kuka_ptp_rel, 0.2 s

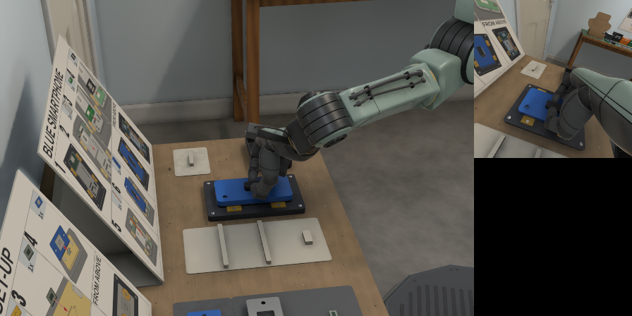R joints -50 16 77 -41 -99 126, 527 283 24, 34 9 -94, 27 -96 0, 5, tips 22 38 128, 24 70 131, 8 54 76, -13 52 67. Torso joints 714. Base. Camera 336 1304 756, 18 -82 -54, -98 -20 -2

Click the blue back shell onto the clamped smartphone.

PTP_REL {A1 -0.19, A2 0.87, A3 -1.31, A4 0.15, A5 -1.19, A6 2.29}
GRIP(0.0)
SET_thumb({thumb_x 0.5, thumb_y 3.1, thumb_z -1.1})
SET_index({index_x 0.6, index_y -2.3, index_z -1.5})
